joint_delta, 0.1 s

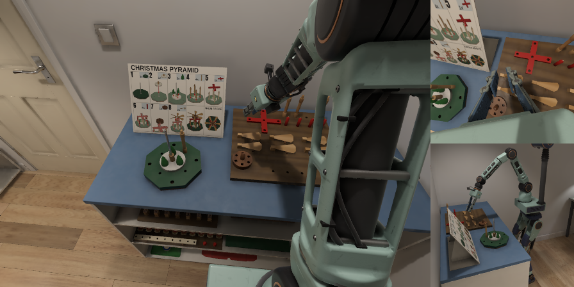R joints -11 23 -14 112 58 24 -77, 616 62 188, 51 25 -83, 45 -89 0, 24. Torso joints 406. Base. Head 5 48. Camera -2 142 680, 67 6 -74, 9 -100 0

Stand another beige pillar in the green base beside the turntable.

R534535469451517526490500 B500500500 E500500
